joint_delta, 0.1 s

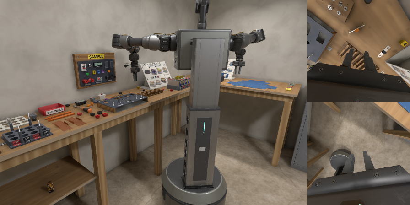R joints 108 56 -125 78 -72 14 -68, 526 -544 1033, 0 0 -100, -3 -100 0, 27. L joints 100 71 -113 107 -75 1 21, 418 495 995, -1 -3 -100, 97 -26 -1, 31. Torso joints 839. Base. Camera -1331 404 1321, 95 -4 -30, -5 -100 0

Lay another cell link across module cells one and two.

R500500500500500500500500 L500494478473512515198513 B500500500
